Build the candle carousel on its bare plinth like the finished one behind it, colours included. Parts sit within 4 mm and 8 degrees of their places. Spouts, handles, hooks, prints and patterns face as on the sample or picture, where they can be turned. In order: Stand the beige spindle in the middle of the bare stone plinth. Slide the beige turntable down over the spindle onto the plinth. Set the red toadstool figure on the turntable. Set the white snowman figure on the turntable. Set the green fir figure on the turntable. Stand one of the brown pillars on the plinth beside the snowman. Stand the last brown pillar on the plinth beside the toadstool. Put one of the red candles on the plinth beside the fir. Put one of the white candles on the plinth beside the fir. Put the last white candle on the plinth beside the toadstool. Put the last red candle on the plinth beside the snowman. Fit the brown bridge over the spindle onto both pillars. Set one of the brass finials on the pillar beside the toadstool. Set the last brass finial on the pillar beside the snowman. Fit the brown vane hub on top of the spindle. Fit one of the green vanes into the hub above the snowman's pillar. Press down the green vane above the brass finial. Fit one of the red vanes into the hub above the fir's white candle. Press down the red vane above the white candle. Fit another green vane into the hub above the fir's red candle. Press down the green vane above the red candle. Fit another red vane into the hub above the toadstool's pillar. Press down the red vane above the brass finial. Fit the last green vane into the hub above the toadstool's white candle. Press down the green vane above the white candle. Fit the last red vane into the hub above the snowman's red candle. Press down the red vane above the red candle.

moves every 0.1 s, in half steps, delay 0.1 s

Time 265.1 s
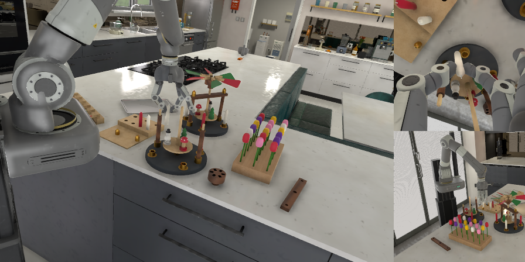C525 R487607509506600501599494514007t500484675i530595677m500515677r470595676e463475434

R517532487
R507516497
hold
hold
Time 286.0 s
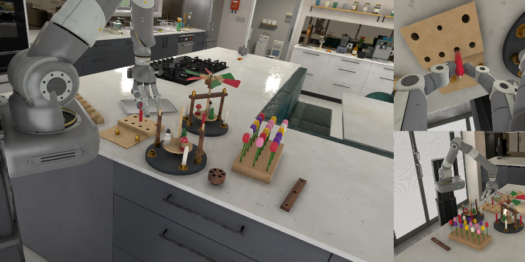C525 R456611528504600496563495423007t500484675i530603673m500514677r470599675e456482454

R519426444
R528444426499502502500i500495502
R533462414i500495502
R536478409
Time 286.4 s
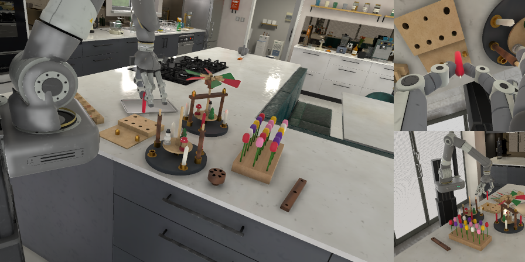C525 R461596515504600496563495422007t500484675i530598675m500514677r470599675e451471439

R536490407498502499500
R536504407
R535516408499502502500
R534530413499502502500
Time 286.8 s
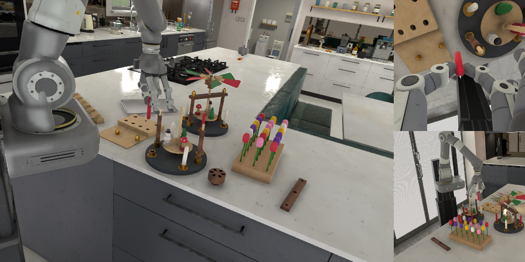C525 R469595494504600496562494422007t500484675i530596676m500514677r470599675e442464425

R533546419
R526560433498502499500e526506493
R518568452
R512562470
